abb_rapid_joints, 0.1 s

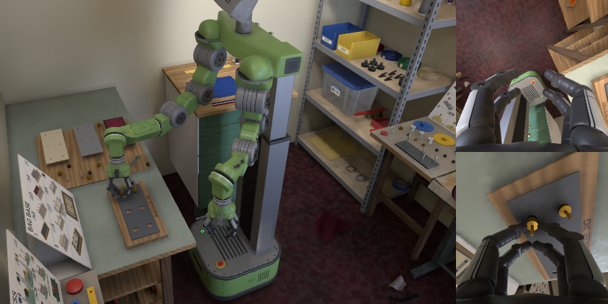R joints -24 23 39 40 148 116 6, 589 63 870, 6 16 -98, -94 34 0, 14, tips 18 -14 147, 18 16 147, -18 8 144, -18 -8 144. L joints 48 -30 89 59 111 159 -149, 326 472 944, 0 0 -100, 85 -52 0, 40, tips 18 28 147, 18 -28 146, -18 -28 146, -18 28 146. Torso joints 708. Base. Camera 763 1345 2031, -37 -71 -60, -90 43 4
T_ROB_R: MoveAbsJ [-23.9,23.3,38.5,40.0,148.4,116.1,6.0], vmax, fine, tool0;
T_ROB_R: g_MoveTo 14.4;
T_ROB_R: Set_thumb [18.4,-14.1,147.0];
T_ROB_R: Set_index [18.4,16.2,146.5];
T_ROB_R: Set_middle [-18.4,7.9,143.7];
T_ROB_R: Set_ring [-18.4,-8.0,143.7];
T_ROB_L: MoveAbsJ [48.5,-30.3,88.6,58.6,111.0,158.6,-149.2], vmax, fine, tool0;
T_ROB_L: g_MoveTo 39.5;
T_ROB_L: Set_thumb [18.4,27.6,146.9];
T_ROB_L: Set_index [18.4,-27.9,146.1];
T_ROB_L: Set_middle [-18.4,-27.9,146.1];
T_ROB_L: Set_ring [-18.4,27.9,146.1];
Set_torso [708.1];
Set_base [0.0,0.0,0.0];

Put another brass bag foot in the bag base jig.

T_ROB_R: MoveAbsJ [-23.9,23.2,38.1,40.2,148.8,115.3,6.3], vmax, fine, tool0;
T_ROB_R: g_MoveTo 0.2;
T_ROB_R: Set_thumb [18.4,-7.6,144.8];
T_ROB_R: Set_index [18.4,7.1,143.4];
T_ROB_R: Set_middle [-18.4,7.5,143.6];
T_ROB_R: Set_ring [-18.4,-7.6,143.5];
T_ROB_L: g_MoveTo 39.7;
T_ROB_L: Set_index [18.4,-28.2,146.2];
T_ROB_L: Set_middle [-18.4,-28.2,146.2];
T_ROB_L: Set_ring [-18.4,28.3,146.2];
Set_base [-0.2,-0.1,0.0];
